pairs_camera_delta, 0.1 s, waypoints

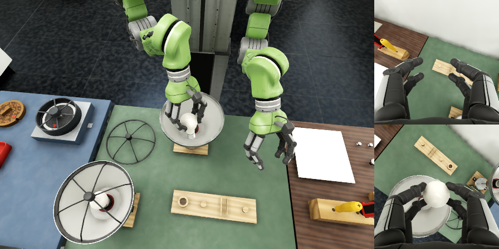R 4 -12 623, 15 75 64, -84 44 -32, 35, tips 19 -26 146, 18 25 146, -18 24 146, -18 -25 146. L 232 98 565, 17 93 34, -97 22 -10, 54, tips 18 35 146, 18 -35 147, -18 -35 146, -18 35 147. Base. Camera 890, -2 -48 -88

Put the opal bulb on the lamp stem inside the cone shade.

R: position x=+9 y=-46 z=+58 rotation rx=+7.8 ry=-2.7 rz=-1.0 grip=-15 thumb thumb_x=+0 thumb_y=+7 thumb_z=-2 index index_x=+0 index_y=-13 index_z=-4 middle middle_x=+0 middle_y=-12 middle_z=-3 ring ring_x=+0 ring_y=+14 ring_z=-4 | L: position x=+0 y=+0 z=+0 rotation rx=-0.1 ry=+0.2 rz=+0.2 grip=-1 index index_x=+0 index_y=+0 index_z=+0 ring ring_x=+0 ring_y=+0 ring_z=+0 | base forward=+0 left=+0 turn_left=+0.0
